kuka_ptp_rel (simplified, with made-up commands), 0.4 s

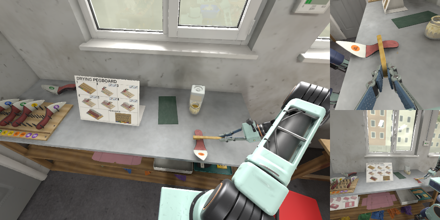R joints 39 70 -7 80 44 79 13, 437 -161 44, 2 80 -60, 100 4 9, 13. Torso joints 408. Base. Head 6 49. Camera -2 144 762, 66 7 -75, 10 -99 0

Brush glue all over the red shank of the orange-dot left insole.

PTP_REL {A1 2.78, A2 3.07, A3 -1.31, A4 -8.41, A5 -1.74, A6 4.68, A7 1.69}
GRIP(9.2)
